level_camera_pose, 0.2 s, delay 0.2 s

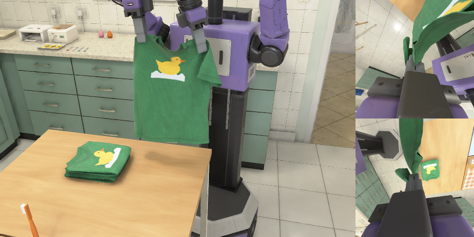R -114 280 1005, 10 99 -3, -23 -1 -97, 3. L 64 300 962, 24 97 6, -26 0 96, 7. Base. Camera 1504, -1 49 87, 100 2 0
R471570501510599497477499403003 L516575491524597506474500596007 B500500500

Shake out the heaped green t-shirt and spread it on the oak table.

R470562496510599498477500403000 L515567486524597501495500600000
